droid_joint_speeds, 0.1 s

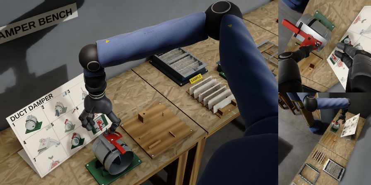R joints 104 50 -117 99 -73 6 119, 770 -387 1102, -1 0 -100, 94 33 0, 71, tips 0 -47 175, 15 46 176, -15 46 177. Torso joints 908. Base. Camera 135 191 2086, 44 -58 -68, -79 -61 0

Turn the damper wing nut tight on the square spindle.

[-0.01, -0.03, 0.02, 0.04, -0.01, -0.01, 0.07, 0.54, 0.000, 0.000, 0.000, 0.000, 0.000, 0.000, 0.000, 0.000, 0.000, 0.000, 0.000, 0.000, 0.00]
